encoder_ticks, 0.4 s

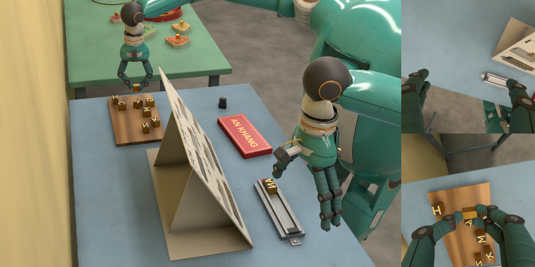R joints 68 79 -66 73 95 -81 -148, 489 -494 77, 0 0 -100, -92 39 0, 16, tips 0 -17 144, 12 20 146, -12 14 144. L joints 89 67 -58 79 -85 105 -57, 516 323 255, 0 0 -100, 0 -100 0, 126, tips 0 75 145, 12 -74 147, -12 -74 147. Torso joints 485. Base. Camera 1024 789 836, -43 -70 -57, -86 50 3
2819,2945,1297,2884,3127,1127,368,16,0,-17,144,12,20,146,-12,14,144,3064,2815,1383,2952,1084,3245,1399,126,0,75,145,12,-74,147,-12,-74,147,485,0,0,2048

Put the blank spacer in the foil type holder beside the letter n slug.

2786,3024,1316,3198,3107,1151,596,2,0,-10,142,12,8,143,-12,13,144,3064,2815,1383,2952,1084,3245,1399,126,0,75,145,12,-74,147,-12,-74,147,485,0,0,2048
